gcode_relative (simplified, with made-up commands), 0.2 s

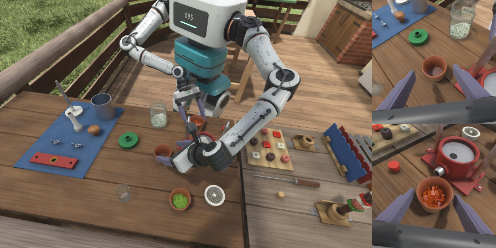R 288 223 43, 18 68 -71, 97 -26 0, 91. L 529 298 114, 0 -71 -71, -100 0 0, 87. Base. Camera 764 568 670, -51 -44 -74, -70 71 6

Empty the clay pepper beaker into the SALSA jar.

T1 G91 G1 X2.3 Y9.5 Z-9.8
